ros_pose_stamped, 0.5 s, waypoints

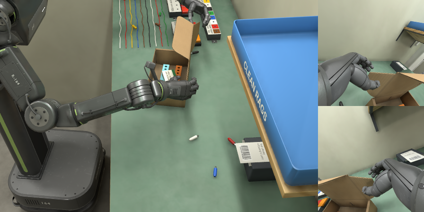R 658 -177 1048, 19 89 -41, 98 -21 0, 36, tips 13 15 104, 18 64 105, 3 64 105, -11 64 102, -23 66 92. L 694 162 1048, -1 -91 -41, -100 0 0, 36, tips 13 -15 105, 18 -63 105, 3 -64 105, -10 -64 102, -23 -66 92. Base. Camera 652 -1052 1835, -6 69 -72, 100 9 0
right_pose: {position: {x: 0.6580, y: -0.1771, z: 1.0484}, orientation: {x: -0.653, y: -0.530, z: -0.420, w: 0.341}}
right_gripper: {position: 0.0356}
right_thumb: {thumb_x: 0.0127, thumb_y: 0.0154, thumb_z: 0.1042}
right_index: {index_x: 0.0179, index_y: 0.0636, index_z: 0.1053}
right_middle: {middle_x: 0.0032, middle_y: 0.0636, middle_z: 0.1050}
right_ring: {ring_x: -0.0105, ring_y: 0.0637, ring_z: 0.1022}
right_little: {little_x: -0.0230, little_y: 0.0657, little_z: 0.0918}
left_pose: {position: {x: 0.6942, y: 0.1619, z: 1.0483}, orientation: {x: 0.593, y: -0.595, z: 0.382, w: 0.386}}
left_gripper: {position: 0.0358}
left_thumb: {thumb_x: 0.0128, thumb_y: -0.0152, thumb_z: 0.1047}
left_index: {index_x: 0.0178, index_y: -0.0634, index_z: 0.1055}
left_middle: {middle_x: 0.0034, middle_y: -0.0637, middle_z: 0.1054}
left_ring: {ring_x: -0.0103, ring_y: -0.0637, ring_z: 0.1024}
left_little: {little_x: -0.0228, little_y: -0.0659, little_z: 0.0919}
base: {forward: 0.0000, left: 0.0000, turn_left: 0.000}

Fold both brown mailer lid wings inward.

right_pose: {position: {x: 0.6587, y: -0.1630, z: 1.0424}, orientation: {x: -0.653, y: -0.530, z: -0.420, w: 0.341}}
right_gripper: {position: 0.0191}
right_thumb: {thumb_x: 0.0128, thumb_y: 0.0223, thumb_z: 0.1043}
right_index: {index_x: 0.0179, index_y: 0.0540, index_z: 0.1053}
right_middle: {middle_x: 0.0033, middle_y: 0.0542, middle_z: 0.1050}
right_ring: {ring_x: -0.0105, ring_y: 0.0540, ring_z: 0.1022}
right_little: {little_x: -0.0229, little_y: 0.0569, little_z: 0.0918}
left_pose: {position: {x: 0.6873, y: 0.1492, z: 1.0423}, orientation: {x: 0.595, y: -0.593, z: 0.379, w: 0.388}}
left_gripper: {position: 0.0162}
left_thumb: {thumb_x: 0.0129, thumb_y: -0.0255, thumb_z: 0.1047}
left_index: {index_x: 0.0177, index_y: -0.0521, index_z: 0.1055}
left_middle: {middle_x: 0.0034, middle_y: -0.0540, middle_z: 0.1055}
left_ring: {ring_x: -0.0103, ring_y: -0.0524, ring_z: 0.1025}
left_little: {little_x: -0.0227, little_y: -0.0584, little_z: 0.0919}
base: {forward: -0.0002, left: -0.0003, turn_left: 0.000}
